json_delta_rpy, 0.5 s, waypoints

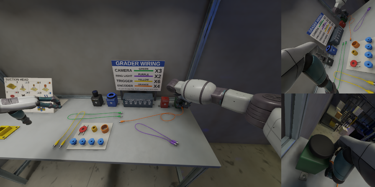R 802 -336 916, 0 1 -100, -16 -99 -1, 0, tips 21 43 132, 29 69 135, 9 56 78. L 516 537 1117, 38 6 -92, -66 71 -23, 119, tips 21 14 152, 30 -130 154, 6 -130 154. Base. Camera 185 3 1494, 82 3 -57, 4 -100 0

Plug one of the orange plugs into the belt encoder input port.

{"right": {"position": {"x": -12.2, "y": 0.1, "z": -0.1}, "rotation": {"roll": 0.0, "pitch": 0.1, "yaw": 0.0}, "thumb": {"thumb_x": 3.2, "thumb_y": 10.0, "thumb_z": -5.0}, "index": {"index_x": 1.0, "index_y": -12.0, "index_z": -7.0}, "middle": {"middle_x": 0.0, "middle_y": 0.0, "middle_z": -0.1}}, "left": {"position": {"x": 0.0, "y": -0.1, "z": 0.0}, "thumb": {"thumb_x": -0.1, "thumb_y": 0.0, "thumb_z": 0.0}, "index": {"index_x": 0.0, "index_y": 0.1, "index_z": 0.0}, "middle": {"middle_x": 0.0, "middle_y": 0.1, "middle_z": 0.0}}, "base": {"forward": 0.2, "left": 0.0, "turn_left": 0.0}}
